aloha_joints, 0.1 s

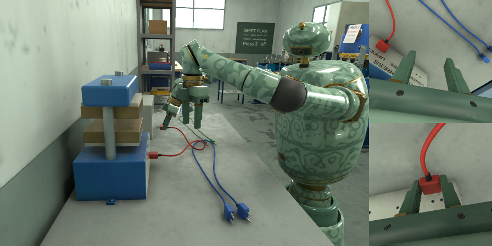R joints 117 34 -115 83 -114 70 -147, 673 -220 53, 38 0 -93, 1 100 0, 33. L joints 115 32 -81 75 147 -136 126, 598 212 202, -1 1 -100, -50 86 1, 50. Torso joints 212. Base. Camera 705 1002 441, -10 -95 -29, -99 10 3
[2.009, 0.556, -1.421, 1.302, 2.559, -2.374, 2.193, 0.45, 2.037, 0.598, -2.000, 1.448, -1.997, 1.222, -2.560, 0.30, 0.212, 0.000, 0.000, 0.000]

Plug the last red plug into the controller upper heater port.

[2.009, 0.556, -1.421, 1.302, 2.559, -2.374, 2.192, 0.45, 2.035, 0.582, -1.996, 1.421, -1.991, 1.219, -2.580, 0.21, 0.212, 0.000, 0.000, 0.000]
